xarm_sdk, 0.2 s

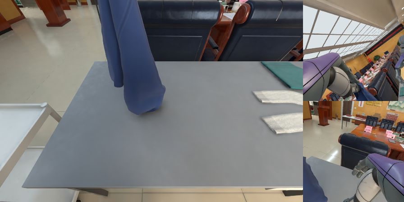R 543 -195 1182, 0 39 -92, 100 1 0, 63, tips 15 10 125, 21 87 126, 4 89 125, -12 90 122. L 584 98 1355, 38 -64 -67, -34 58 -75, 0, tips 15 -39 124, 22 -51 126, 4 -48 125, -12 -47 122. Base. Head 0 49. Camera 191 0 1208, 66 0 -75, 0 -100 0
right.set_servo_cartesian([542.7, -195.3, 1182.0, -179.9, -23.3, 90.3])
right.set_gripper_position(556)
right.move_thumb(15.0, 10.4, 124.6)
right.move_index(21.0, 87.3, 125.6)
right.move_middle(4.1, 89.2, 125.4)
right.move_ring(-12.4, 90.3, 121.6)
left.set_servo_cartesian([584.4, 98.0, 1355.2, -131.8, 0.1, -149.7])
left.set_gripper_position(0)
left.move_thumb(15.4, -39.4, 124.2)
left.move_index(21.6, -50.7, 125.8)
left.move_middle(4.1, -47.9, 124.9)
left.move_ring(-12.4, -47.2, 121.9)
base.move(0.0, 0.0, 0.0)
head.move(-0.1, 48.6)

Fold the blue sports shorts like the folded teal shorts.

right.set_servo_cartesian([537.5, -198.9, 1170.2, -180.0, -30.0, 90.3])
right.set_gripper_position(618)
right.move_thumb(14.6, 4.6, 124.1)
right.move_index(21.0, 89.7, 125.2)
right.move_middle(4.0, 88.7, 125.3)
right.move_ring(-12.5, 90.3, 121.7)
left.set_servo_cartesian([576.3, 97.2, 1365.5, -130.6, -0.1, -152.8])
left.move_thumb(21.6, -82.4, 97.5)
left.move_index(17.8, -22.0, 109.6)
left.move_middle(5.2, -35.6, 117.6)
left.move_ring(-12.4, -47.7, 121.9)
base.move(-0.1, 0.0, 0.0)
